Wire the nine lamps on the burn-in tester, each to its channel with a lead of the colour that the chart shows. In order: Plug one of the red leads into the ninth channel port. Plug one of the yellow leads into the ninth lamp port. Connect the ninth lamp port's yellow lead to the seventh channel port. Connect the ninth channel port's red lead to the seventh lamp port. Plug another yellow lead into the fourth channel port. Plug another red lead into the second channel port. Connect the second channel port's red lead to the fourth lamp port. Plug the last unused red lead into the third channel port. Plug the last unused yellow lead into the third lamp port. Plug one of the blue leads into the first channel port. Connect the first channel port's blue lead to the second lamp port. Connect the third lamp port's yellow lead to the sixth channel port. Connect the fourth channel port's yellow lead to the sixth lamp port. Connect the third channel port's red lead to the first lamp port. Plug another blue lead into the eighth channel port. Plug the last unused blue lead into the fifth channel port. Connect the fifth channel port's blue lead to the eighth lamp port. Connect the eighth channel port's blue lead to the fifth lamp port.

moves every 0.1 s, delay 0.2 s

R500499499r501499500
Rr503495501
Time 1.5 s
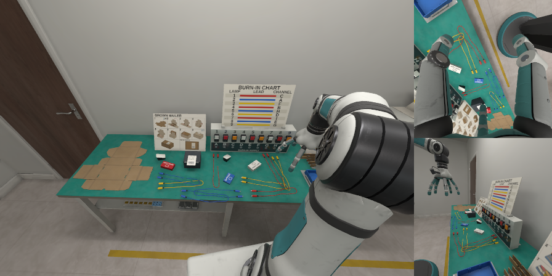C540 R601625367500600500401500484158t500410647i585472647m553573647r447572647l415472647e551535282

Rr510486505
Rr510486505
Rr511486504
Rr511485502
Rr511485501
Rr511485500
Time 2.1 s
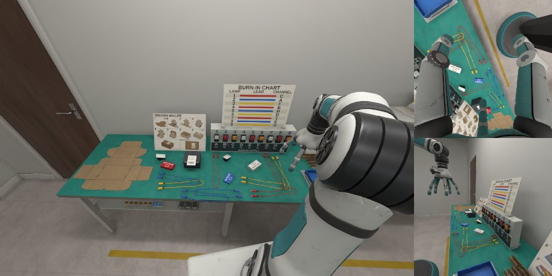C540 R601625367500600500401500484148t500410647i585472647m553573647r461553652l415472647e551535282

Rr510485499
Rr510486498
Rr510486497
Rr510486496
Rr510487495
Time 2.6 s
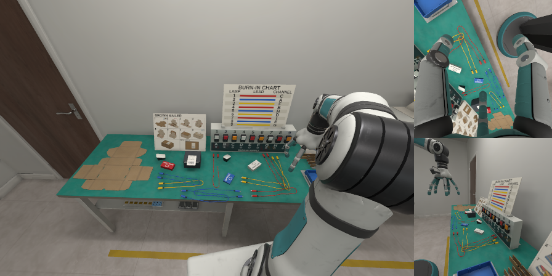C540 R601625367500600500401500484131t500410647i585472647m553573647r476533651l415472647e551535282

Rr510487494
Rr509487493
Rr509488492
Rr509488491
R500499498r508489491
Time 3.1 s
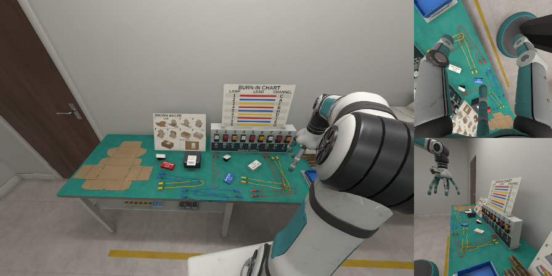C540 R601625367500600500401500484113t500410647i585472647m553573647r492511642l415472647e551535282

Rr508489490
Rr507490489
Rr507490489
R500499500r506491488
R500495500r506492488e500495500
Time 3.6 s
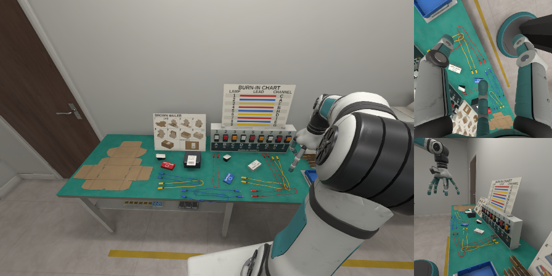C540 R601625366500600500401500484107t500410647i585472647m553573647r503496628l415472647e551535282

R500488499r505493487e500488500
R500480499r505493487e500481500
R500475499r504495488e500478499
R500472499r502497490e499478499
R500475499r501499492e500479499
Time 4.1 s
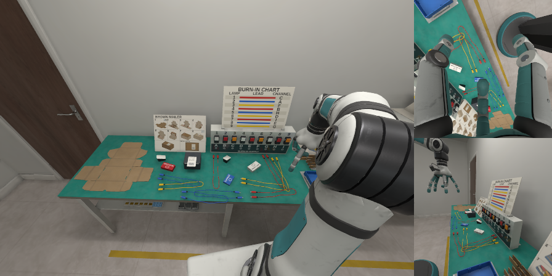C540 R601624366500600500401500484118t500410647i585472647m553573647r512483607l415472647e551535282

R500478499r500500494e500479500
R500479499r500500494e500479500
R501479499r500500494e500479500
R501479499r500500495e500479500
R500480499e500479500
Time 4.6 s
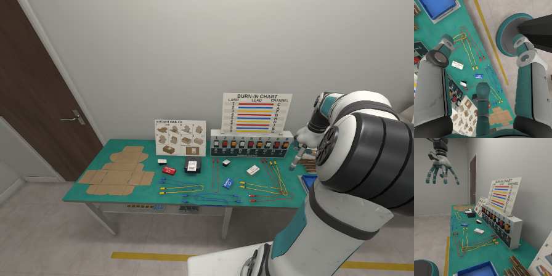C540 R601623366500600500401500484118t500410647i585472647m553573647r513483597l415472647e551534282

R500485499e501480501
R500492499e501487501
R500498499
hold
hold
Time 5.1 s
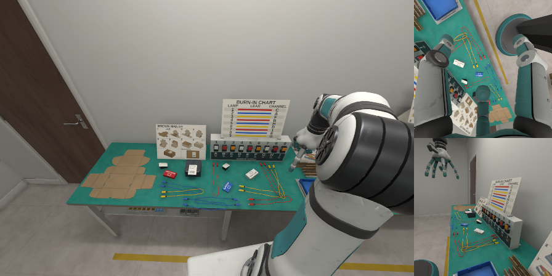C540 R601625366500600500401500484118t500410647i585472647m553573647r513483593l415472647e551535282

hold
hold
B504496497
B512487491
B521476484
B529467477
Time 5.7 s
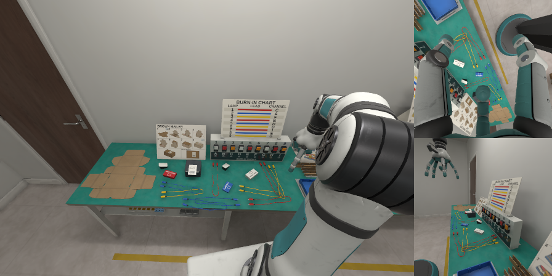C540 R602625367500600500401500484118t500410647i585472647m553573647r513483593l415472647e553535284

B534460472
B538455469
B539454468
B538456469
B534461472
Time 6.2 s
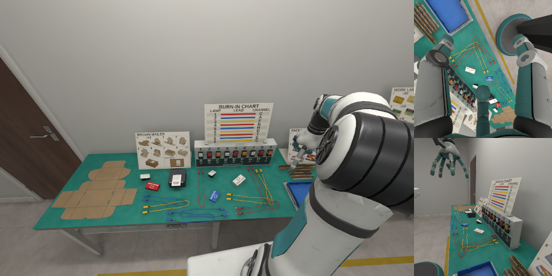C540 R602625366500600500401500484118t500410647i585472647m553573647r513483593l415472647e553535285

B528468477
B520477483
B511487491
hold
hold
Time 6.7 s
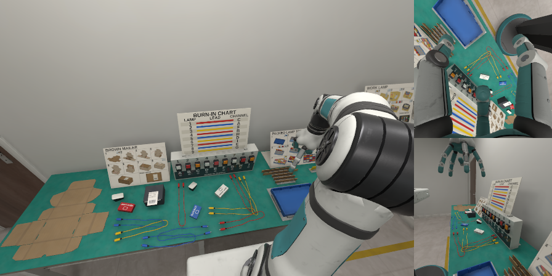C540 R601626365500600500401500484118t500410647i585472647m553573647r513483593l415472647e550535281

hold
hold
hold
hold
hold
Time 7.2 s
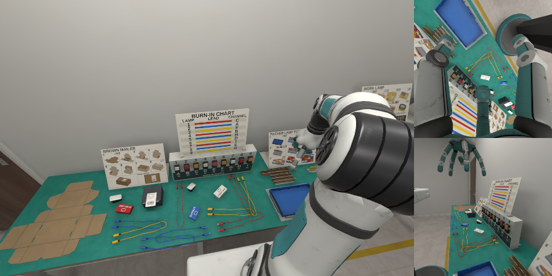C540 R601625366500600500401500484118t500410647i585472647m553573647r513483593l415472647e551535283

hold
Rt500509502i496502501m497496501l504502501
Rt500532507i483506505m490486505l517506505
Rt500532506i483505505m490486505l517505505
Rt500532502i483505504m489485504l517505504
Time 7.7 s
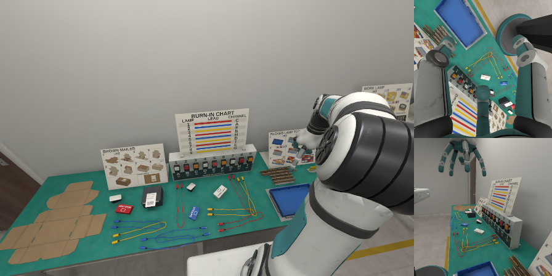C540 R601625366500600500401500484098t500430652i576476650m547565650r513483593l424476650e551535282

Rt500531498i483505503m489485503l517505503
Rt500527497i483506502m489485502l517506502
Rt500524496i483506501m489485501l517506501
Rt500519495i483506499m489485499l517506499
Ri483505498m489485498l517505498
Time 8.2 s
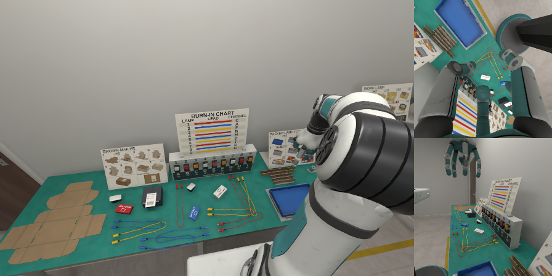C540 R601625366500600500401500484054t500471650i553483653m532545654r513483593l447483653e551535282

Rt500506498i483505497m490486497l517505497
Ri485505497m491487497l515505497
Ri487504497m492489497l513504497
R500501500500501500500i488504497m493490497l512504497
R502506503501506499500i489504498m493490497l511504498
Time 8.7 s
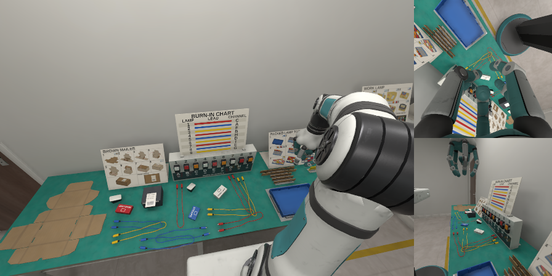C540 R601625366500600500401500484028t500484646i527491649m516522649r513483593l473491649e551535282

R505512507502512498500i490503498m494492498l510503498
R507520511503518497500
R509528515504524495500
R509536518506532495500
R509540521509537495500
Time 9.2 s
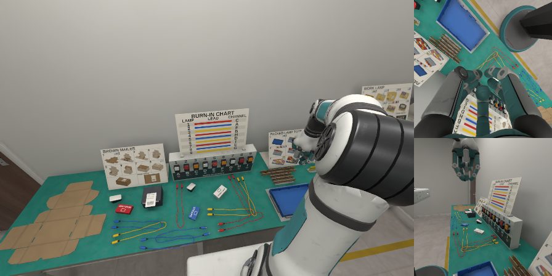C540 R604634371505600503401505511020t500484646i516495647m510513647r513483593l484495647e553537287

R508542522511538496500
R506542521513538497500
R504541520514537499500
R501540519515537501500
R498539518516536503500
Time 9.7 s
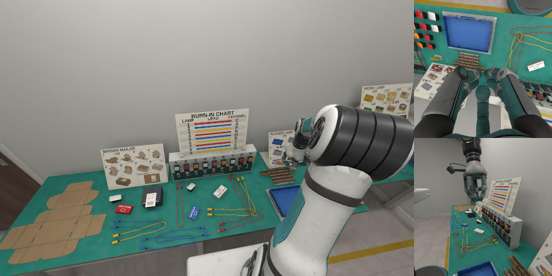C540 R608657384517598515431501573020t500484646i516495647m509513647r513483593l484495647e558541298

R495539516516535504500
R493537515517534506500
R490536514518533509500
R488534512517532511500
R486532510516530512500
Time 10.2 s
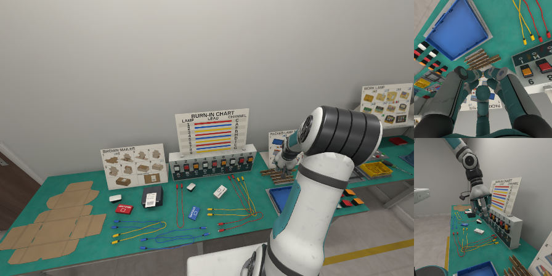C540 R606678394522593530491471595020t500484646i516495647m509513647r513483593l484495647e561548309

R485528509515527512500
R485525507514524512500
R485523505513522513500
R484521504512520513500
R483519503511519514500
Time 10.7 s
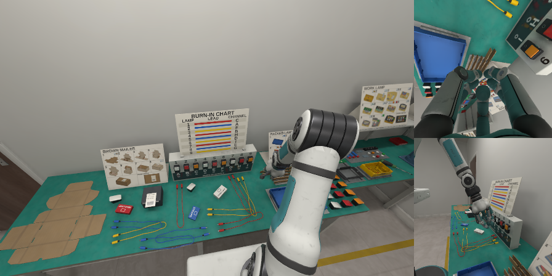C540 R598693399519588544544452576020t500484646i516495647m509513647r513483593l484495647e563554318

R482519502511519515500
R479520501512521518500
R476522500512523522500
R472522499512524525500
R469522498512525528500
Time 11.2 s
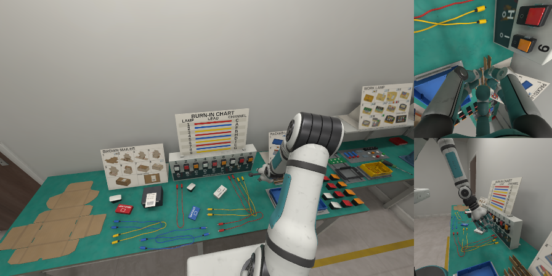C540 R587704401512582556582460541020t500484646i516495647m509513647r513483593l484495647e564561325

R467522495511526532500
R465520492510525534500
R464517490509525536500
R464515488507524537500
R467512488505521535500
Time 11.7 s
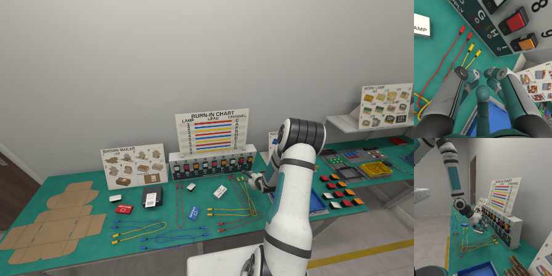C540 R566716398494571570597520488020t500484646i516495647m509513647r513483593l484495647e564571334

R472509488503518532500
R478506490502513526500
R484503491501509519500
R491501494500506511500
R497500497500502505500
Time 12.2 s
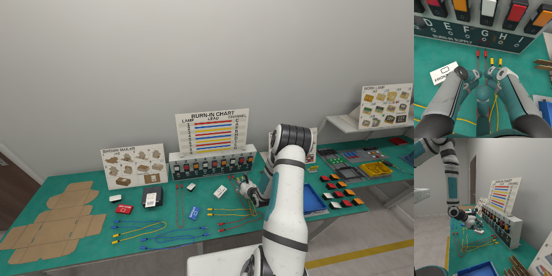C540 R554720394482563576572561467020t500484646i516495647m509513647r513483593l484495647e564579339

hold
hold
hold
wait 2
R498509509501499499500
R495519520501497499500
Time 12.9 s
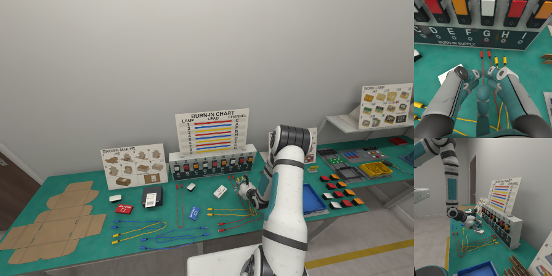C540 R553720393480562576569564466020t500484646i516495647m509513647r513483593l484495647e564580340

R492526528500496500500
R492527530500495500500
R494524525500495500500
R496517518
R498508509
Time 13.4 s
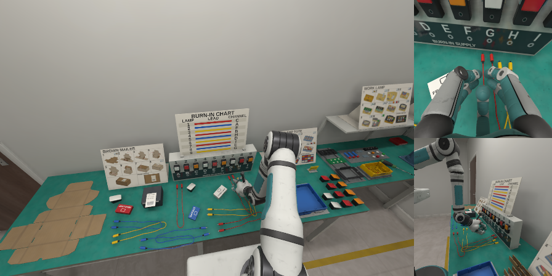C540 R550733407475562575572564472020t500484646i516495647m509513647r513483593l484495647e562594346

hold
hold
hold
R500499499
hold
hold
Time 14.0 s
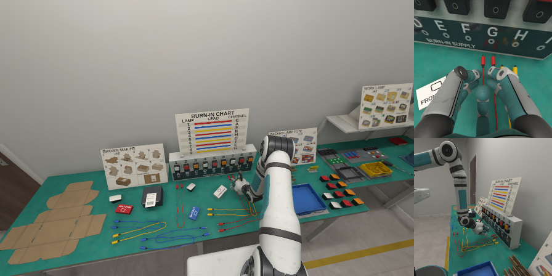C540 R549735409474562575572564472020t500484646i516495647m509513647r513483593l484495647e561596347

R497503508
R494507517500499500500
R492511524
R491513526
R492518521
R495521514
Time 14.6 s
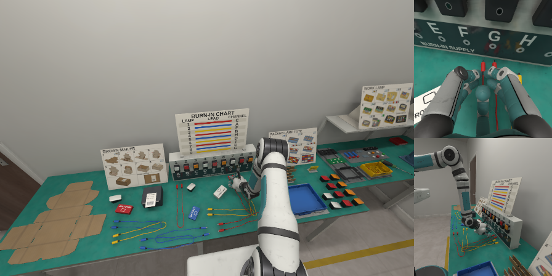C540 R545741420474562574572564473020t500484646i516495647m509513647r513483593l484495647e558602350

R498519507
R499513502
R500506499
R500502499
Rm499503500l498503500
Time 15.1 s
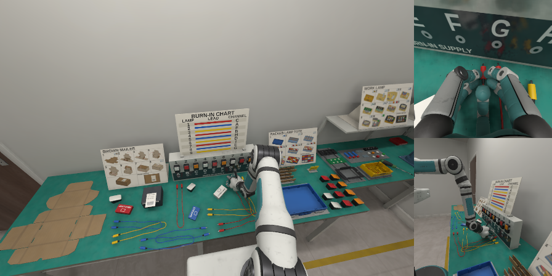C540 R544748423474561574572564473019t500484646i516495647m510511647r513483593l486494647e556611352

Rm498505500l497504500
Rm492496498l506506499
Rm488490491l513508491
Rl512508492
Rm493496495l505506495
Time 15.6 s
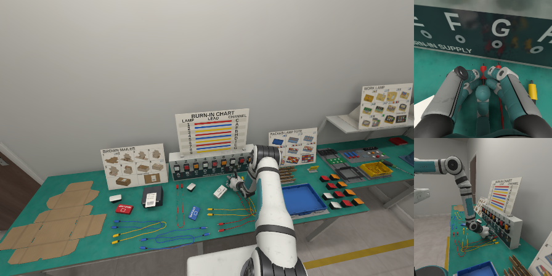C540 R544749424474562574572564473015t500484646i516495647m505508644r513483593l491497645e556611352

Rm494498496
hold
Rm495497497
hold
hold
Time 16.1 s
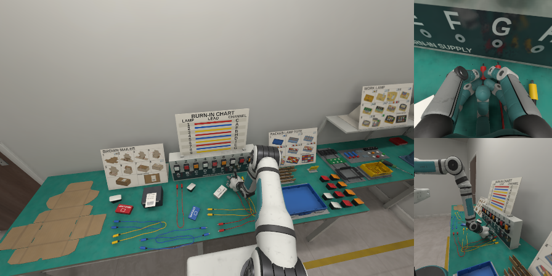C540 R544749423474562574572564473016t500484646i516495647m505509643r513483593l491498643e556611352

hold
Rm493488490l514503490
hold
Rm492489491l513504491
Rm491492492l511507492
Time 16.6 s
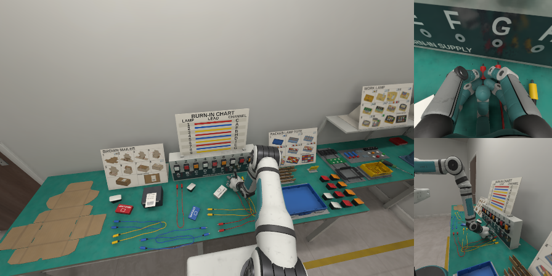C540 R544749423474562574572564473015t500484647i516494647m507506642r513483593l493495642e556612352

Ri499501499
hold
hold
hold
hold
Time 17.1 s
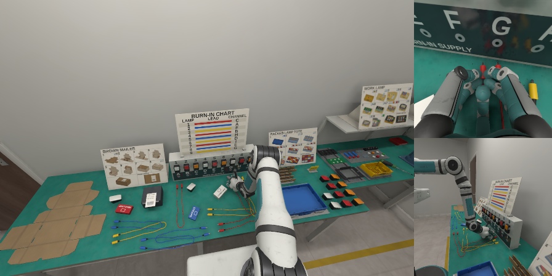C540 R544749423474562574572564473015t500484647i515495647m507506642r513483593l493496642e556611352

R501489497
R503479494
R508470487500502500500
R513467480500503500500
R521471473500504500500
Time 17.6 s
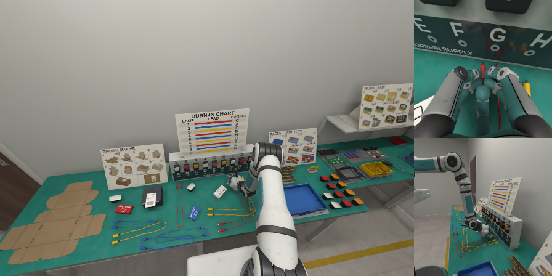C540 R546739419475562575572563471015t500484647i515495647m507506642r513483593l493496642e557604350

R530478471500505500500
R540487481499505500500
R546493495499505500500
R548498507500505500500
R546502515500505500500
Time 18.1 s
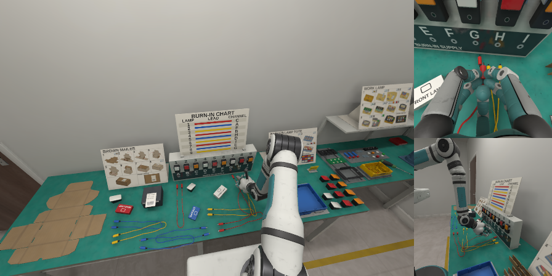C540 R563731411482562576569563465015t500484647i515495647m507506642r513483593l493496642e568592344

R535506524499505500500
R522509530499504500500
R510509529
R504507522
R501503511
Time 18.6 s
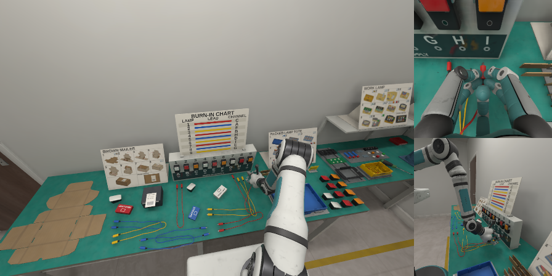C540 R580736425487563577566563460015t500484647i515495647m507506642r513483593l493496642e575600344

hold
hold
hold
hold
hold
hold
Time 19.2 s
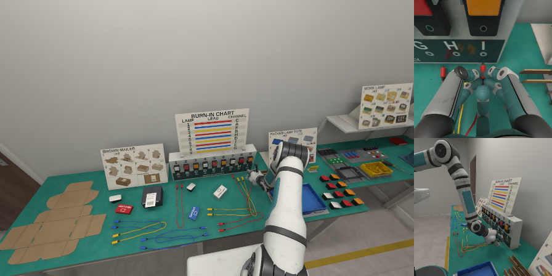C540 R580736427487563577567563460015t500484647i515495647m507506642r513483593l493496642e574602345

R499500505498501499500
R498501511495502499500
R497500513
R497499512498500499500
R498499509
R499499507
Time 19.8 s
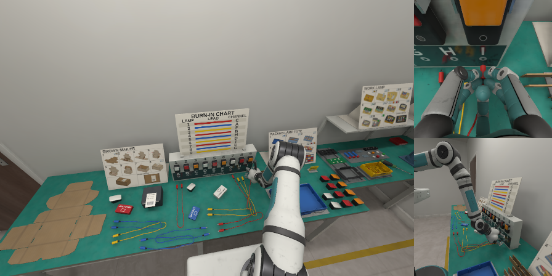C540 R579737433489567573567560456015t500484647i515495647m507506642r513483593l493496642e571602346

R499499507
R498498508
R498497509
R498496511
R498495511
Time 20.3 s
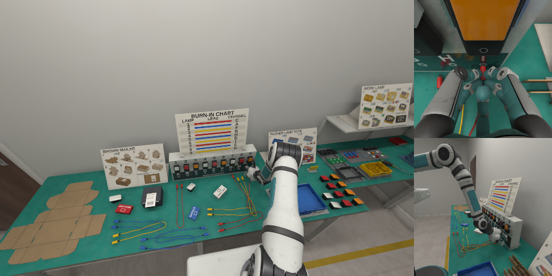C540 R579737436489568573567559455016t500484647i515495646m505509643r513483593l491499643e570603347

R498494511501500500500
R498494511m494487491l514501491
hold
R499498506
R500499503l514501492
